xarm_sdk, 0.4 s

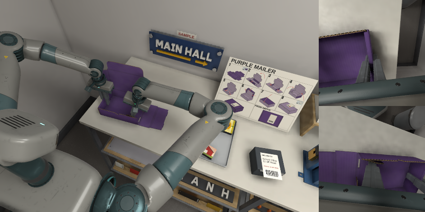R 524 -18 43, -1 27 -96, -4 96 27, 0. L 573 174 24, 0 0 -100, -4 100 0, 9. Base. Camera -5 -352 924, 58 20 -79, 33 -94 1
right.set_servo_cartesian([524.3, -18.3, 43.0, 164.1, 0.1, -177.9])
right.set_gripper_position(0)
left.set_servo_cartesian([572.7, 173.8, 23.6, 179.9, 0.1, -177.9])
left.set_gripper_position(60)
base.move(0.0, 0.0, 0.0)

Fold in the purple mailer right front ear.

right.set_servo_cartesian([518.4, -15.5, 43.4, 164.8, 0.0, -177.9])
left.set_servo_cartesian([572.5, 173.5, 22.7, 179.8, 0.0, -177.8])
left.set_gripper_position(44)
